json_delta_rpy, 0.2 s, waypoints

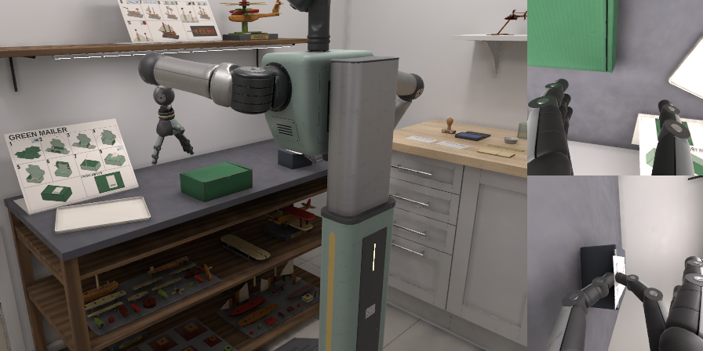R 518 -464 878, 94 26 -22, 22 1 98, 0, tips 0 -8 145, 23 97 134, 0 6 146, -23 94 137. L 670 134 954, 7 -10 -99, 3 99 -10, 126, tips 0 75 145, 23 -74 147, 0 -74 147, -23 -74 147. Base. Camera -849 1020 1423, 71 -63 -31, -67 -74 -1

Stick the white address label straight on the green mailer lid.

{"right": {"position": {"x": 7.1, "y": -1.3, "z": 29.3}, "rotation": {"roll": -0.1, "pitch": 0.7, "yaw": 0.1}, "thumb": {"thumb_x": 0.0, "thumb_y": 6.9, "thumb_z": -3.1}, "index": {"index_x": 0.0, "index_y": -10.4, "index_z": 7.7}, "middle": {"middle_x": 0.0, "middle_y": -13.4, "middle_z": -6.2}, "ring": {"ring_x": 0.0, "ring_y": -13.0, "ring_z": 7.2}}, "left": {"position": {"x": -0.2, "y": -0.2, "z": 0.2}, "rotation": {"roll": -0.1, "pitch": -0.1, "yaw": 0.0}, "thumb": {"thumb_x": 0.0, "thumb_y": 0.1, "thumb_z": 0.3}, "index": {"index_x": 0.0, "index_y": 0.5, "index_z": 0.1}, "middle": {"middle_x": 0.0, "middle_y": 0.1, "middle_z": 0.1}, "ring": {"ring_x": 0.0, "ring_y": 0.1, "ring_z": 0.1}}, "base": {"forward": -0.1, "left": -0.1, "turn_left": 0.0}}
